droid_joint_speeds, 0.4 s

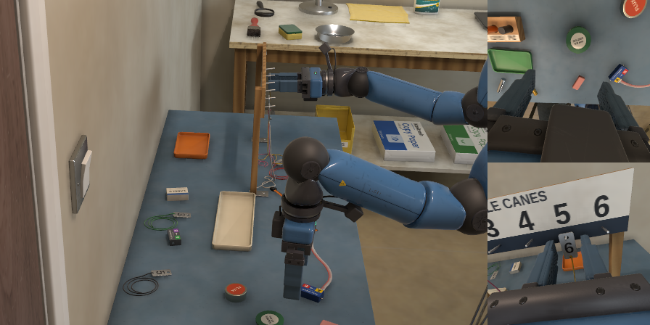R joints 26 10 82 81 -35 99, 677 -369 1003, 99 15 -5, 15 -99 0, 36. L joints 19 21 94 0 -115 -19, 520 369 941, 0 0 -100, 0 -100 0, 94. Torso joints 724. Base. Camera 431 1511 1737, 15 -88 -45, -98 -18 4

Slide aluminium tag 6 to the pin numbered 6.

[0.00, 0.00, 0.00, 0.00, 0.00, 0.00, 0.85, 0.00, 0.00, 0.00, 0.00, 0.00, 0.00, 0.00, 0.000, 0.000, 0.000, 0.000]
